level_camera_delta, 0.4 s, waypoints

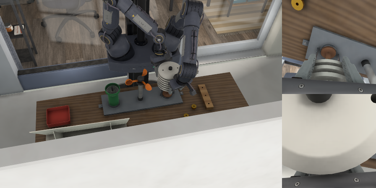R 134 1148 1102, 13 95 -28, -89 -1 -45, 56. L 196 1149 981, -14 95 28, -89 0 -46, 55. Base. Camera 1262, 1 77 64, 100 -1 0

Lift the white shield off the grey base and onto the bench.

R506457494498500498499 L497460507503500502499 B500500500
